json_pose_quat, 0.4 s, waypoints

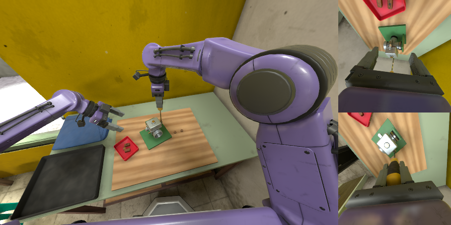R 532 13 272, 0 0 -100, 100 -6 0, 30. L 488 212 199, 9 -64 -77, 99 14 0, 85. Base. Camera 129 -5 640, 67 -4 -74, -7 -100 0
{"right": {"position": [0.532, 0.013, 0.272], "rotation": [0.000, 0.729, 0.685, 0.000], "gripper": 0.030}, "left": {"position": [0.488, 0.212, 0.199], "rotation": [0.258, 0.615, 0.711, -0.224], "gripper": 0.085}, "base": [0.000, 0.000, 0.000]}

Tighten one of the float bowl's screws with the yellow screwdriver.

{"right": {"position": [0.532, 0.013, 0.277], "rotation": [-0.002, 0.569, 0.823, -0.003], "gripper": 0.000}}
